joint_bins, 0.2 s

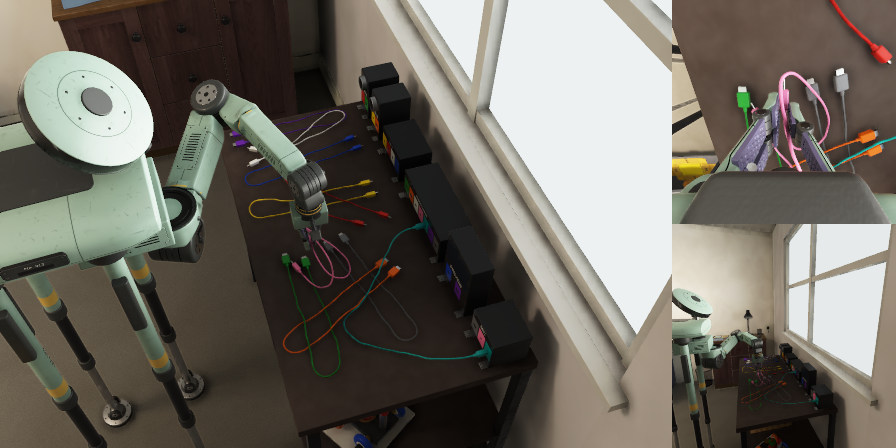R joints -65 106 74 136 70 95 22, 542 -11 72, 1 12 -99, 100 -9 0, 11. Torso joints 541. Base. Camera 276 -1103 1483, 19 61 -77, 95 -33 -3

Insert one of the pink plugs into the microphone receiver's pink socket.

156 134 125 112 124 132 143 1 128 128 128 128
